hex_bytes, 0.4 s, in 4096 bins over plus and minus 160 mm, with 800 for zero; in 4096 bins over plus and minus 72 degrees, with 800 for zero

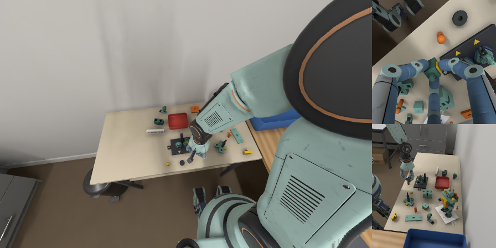R 59 612 218, 0 100 1, -53 0 85, 20, tips 0 -18 146, 15 8 146, -15 9 146. Base. Camera 705, 0 85 53, 100 0 0

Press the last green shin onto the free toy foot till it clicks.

8E39D55887F97F4433F7D80082C7E77D37E97E38177E57E8800800800
